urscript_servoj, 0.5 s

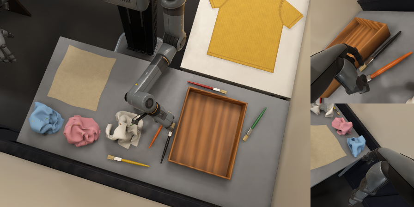R joints -19 39 28 132 64 -85 -17, 407 -409 201, 0 0 -100, 91 42 0, 96, tips 17 -13 122, 29 106 123, 6 107 125, -18 107 121. L joints 7 13 -12 97 -24 -101 88, 511 342 61, 0 0 -100, -19 -98 0, 14, tips 17 -25 108, 26 -67 109, 6 -44 75, -13 -40 67. Torso joints 720. Base. Camera 647 347 1165, -19 -6 -98, -30 95 0
servoj([-0.3267, 0.6739, 0.4858, 2.3070, 1.1130, -1.4862, -0.2999]) # right
rq_move(0) # right
set_thumb([0.017, -0.013, 0.122]) # right
set_index([0.029, 0.106, 0.123]) # right
set_middle([0.006, 0.107, 0.125]) # right
set_ring([-0.018, 0.107, 0.121]) # right
servoj([0.1255, 0.2216, -0.2137, 1.6844, -0.4145, -1.7620, 1.5279]) # left
rq_move(217) # left
set_thumb([0.017, -0.025, 0.108]) # left
set_index([0.026, -0.067, 0.109]) # left
set_middle([0.006, -0.044, 0.075]) # left
set_ring([-0.013, -0.040, 0.067]) # left
set_torso([0.720])
set_base([0.000, 0.000, 0.0000])

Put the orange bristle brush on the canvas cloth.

servoj([0.1329, 0.2255, -0.2172, 1.6498, -0.4105, -1.7213, 1.5336]) # left
rq_move(223) # left
set_thumb([0.018, -0.026, 0.108]) # left
set_index([0.026, -0.066, 0.109]) # left
set_middle([0.006, -0.044, 0.074]) # left
set_ring([-0.013, -0.040, 0.066]) # left
set_base([0.000, 0.000, -0.0002])
